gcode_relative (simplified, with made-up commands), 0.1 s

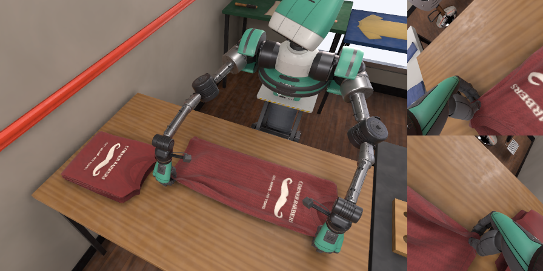R 660 -304 825, -48 -1 -88, 88 0 -48, 1, tips 18 41 123, 20 58 126, 4 57 125, -13 53 121, -28 55 109. L 649 289 824, -48 0 -88, -88 0 48, 1, tips 17 -44 122, 21 -61 126, 4 -59 125, -13 -55 122, -27 -56 109. Base. Camera 1127 102 1746, -59 -32 -74, -45 89 -3

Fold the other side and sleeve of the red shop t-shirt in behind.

T1 G91 G1 X0.7 Y-0.2 Z0.2 A0.2 B-0.5 C0.2 S9.0
T1 M100 (thumb) -1.0 -0.6 0.3
T1 M100 (ring) 0.0 -1.1 -0.1
T2 G91 G1 X1.1 Y0.1 Z0.0 A0.4 B-0.9 C0.0 S0.0
T2 M100 (thumb) -2.1 12.2 5.3
T2 M100 (index) 0.5 -6.0 2.2
T2 M100 (middle) 0.0 -3.0 1.1
T2 M100 (ring) 0.0 -3.0 0.0
T2 M100 (little) -1.0 -3.0 0.0
